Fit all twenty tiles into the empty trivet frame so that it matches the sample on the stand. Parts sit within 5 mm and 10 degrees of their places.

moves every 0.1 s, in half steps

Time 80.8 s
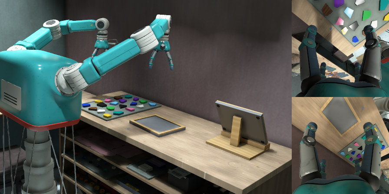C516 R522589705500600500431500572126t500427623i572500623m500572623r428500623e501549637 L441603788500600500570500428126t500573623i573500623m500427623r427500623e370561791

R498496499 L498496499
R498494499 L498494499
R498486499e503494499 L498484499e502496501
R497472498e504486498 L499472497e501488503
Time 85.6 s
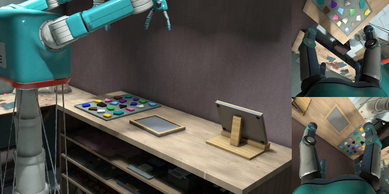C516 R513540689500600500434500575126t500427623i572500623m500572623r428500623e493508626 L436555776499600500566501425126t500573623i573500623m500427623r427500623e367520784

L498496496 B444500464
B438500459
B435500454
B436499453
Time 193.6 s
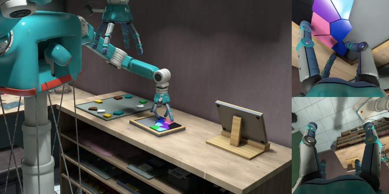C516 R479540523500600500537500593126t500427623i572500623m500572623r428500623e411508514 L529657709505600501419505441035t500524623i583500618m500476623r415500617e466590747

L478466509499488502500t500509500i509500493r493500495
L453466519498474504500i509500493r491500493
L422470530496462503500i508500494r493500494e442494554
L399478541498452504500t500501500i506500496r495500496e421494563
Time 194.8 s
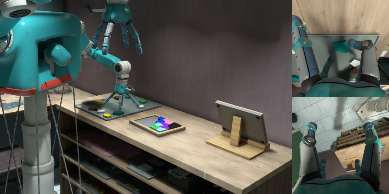C516 R479540523500600500537500593126t500427623i572500623m500572623r428500623e411508514 L472654731498600500500500400053t500533623i595500610m500467623r407500611e418582773

L474518512r498500498
L489506504501496503500
hold
L500498500500500500500r498500498
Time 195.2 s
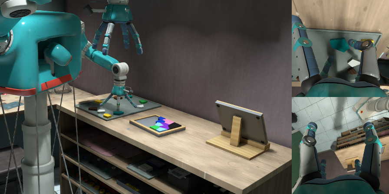C516 R479541523500600500537500593126t500427623i572500623m500572623r428500623e411508513 L470656732497600500504500400053t500533623i595500610m500467623r408500612e415582773

Lr496500496
Lt500495500m500505500
L500508496
L501520494t500495500m500505500
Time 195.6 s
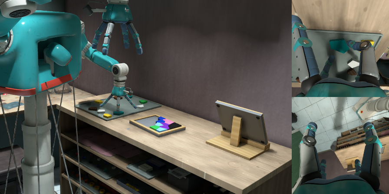C516 R479540523500600500537500593126t500427623i572500623m500572623r428500623e411508513 L470657732497600500504500400045t500529623i595500610m500470623r408500612e415583773

L500526496t500494500m500506500
L499526497t500495500m500506500
L500516500t500495500m500506500
Lt500499500m500503500
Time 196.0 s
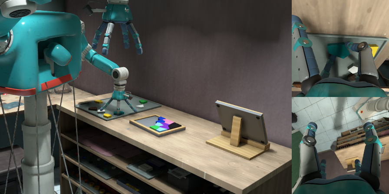C516 R479540523500600500537500593126t500427623i572500623m500572623r428500623e411508513 L471662731497600500504500400036t500524624i595500610m500475624r408500612e416586771

Lt500496499i501500499m500505498r497500497
L500494500t500496498i499500501m500506497r499500499
L498482499t500494498i498500502m500507497
L500468500500498500500i497500502m500506498r501500500
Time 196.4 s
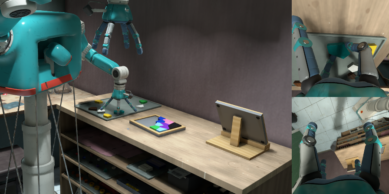C516 R479540523500600500537500593126t500427623i572500623m500572623r428500623e411508513 L471660731497600500504500400035t500524623i593500611m500476623r409500613e416585771

L515460496499484497500
L534458490498466495500i498500501
L559462480497448492500i496500503
L582468474496436491500e539552466
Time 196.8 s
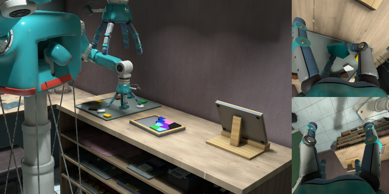C516 R479540523500600500537500593126t500427623i572500623m500572623r428500623e411508513 L480652728502600499533498406035t500523623i590500614m500475623r413500616e419587770

L593476471494432490500e551560456
L596484470494430490500i497500502m500507498e556556450
L596490470491430491500m500508497r497500498e559552445
L593496471491432491500i498500501
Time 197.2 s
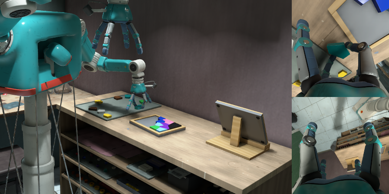C516 R479540523500600500537500593126t500427623i572500623m500572623r428500623e411508513 L501649721510599496575490435034t500523623i586500616m500475623r412500616e430599760

L593504471488432492500i497500502r498500499
L590510471488434492500t500494498
L570516477490446493500
L544520484492462494500
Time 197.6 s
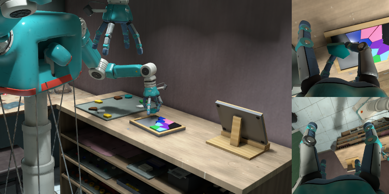C516 R479541523500600500537500593126t500427623i572500623m500572623r428500623e411508513 L519652716517598494595482474034t500523623i584500618m500476623r411500615e442606747

L521514495496480496500
hold
hold
L498496499500500500500
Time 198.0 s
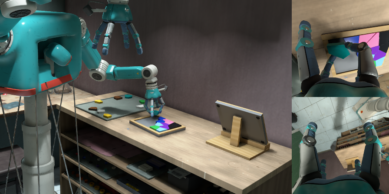C516 R479540523500600500537500593126t500427623i572500623m500572623r428500623e411508513 L521654715519598494596480479034t500523623i584500618m500476623r411500615e443608745

hold
L498498499
L498502499501500498500
L499504497500498496500
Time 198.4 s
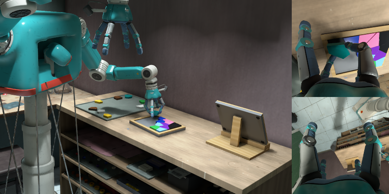C516 R479540523500600500537500593126t500427623i572500623m500572623r428500623e411508513 L521654715519598494596480480034t500523623i584500618m500476623r411500615e443608745

L499504497
L499506497
L498514499e496508489
L499518502
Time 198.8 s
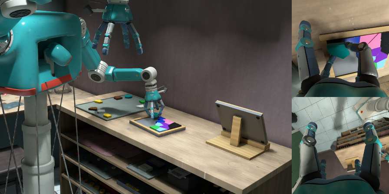C516 R479540523500600500537500593126t500427623i572500623m500572623r428500623e411508513 L521657714520598494596479481034t500523623i584500618m500476623r411500615e442609744

L504512504
L507502508
hold
hold
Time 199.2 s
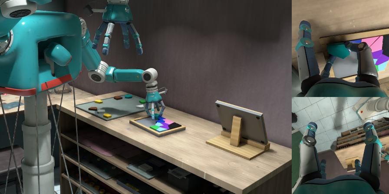C516 R479540523500600500537500593126t500427623i572500623m500572623r428500623e411508513 L522658716521598494596479480034t500523623i584500618m500476623r411500615e442609743

hold
Lt500497499m500504499
L500496500t500501500m500501500
L500494500t500502500m500499500
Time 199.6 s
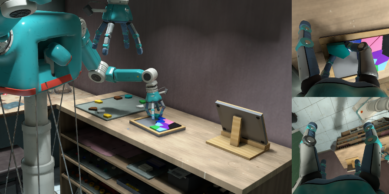C516 R479540523500600500537500593126t500427623i572500623m500572623r428500623e411508513 L522658715521598494596479480036t500524623i584500618m500475623r411500615e442609743

L500492500t500503500m500497500
L497484501t500503500m500496500
L496474504500498500500t500508500i504500498m500492500r498500498
L489468526498488504500t500510500i508500494m500491500r495500496
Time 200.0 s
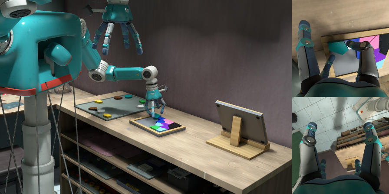C516 R479540523500600500537500593126t500427623i572500623m500572623r428500623e411508513 L521654716520598494596479482047t500530624i586500617m500470623r411500614e442608744

L478468552496476504500i509500494m500492500r494500495
L466474581495464506500i504500497
L457482604494456508500i503500497r497500497e453494530
L453486615493450510500i503500497r498500498e453494528
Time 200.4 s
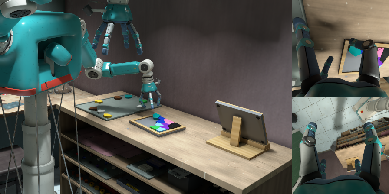C516 R479540523500600500537500593126t500427623i572500623m500572623r428500623e411508513 L514649735517598495598484511059t500536624i590500614m500463623r405500610e435606750

L453492617495450511500i503500497e455490527
L453494615496452509500e460488527
L453496617496452509500e463488524
L451498616497450510500e470486521
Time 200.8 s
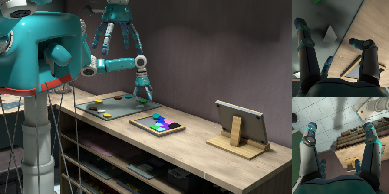C516 R479540523500600500537500593126t500427623i572500623m500572623r428500623e411508514 L504649760511599496589492546060t500536624i590500614m500463623r404500609e426604756

L453500613498452508500e475484519
L454502614498452508500e482484518
L453504615498452508500
L453506615501450507500
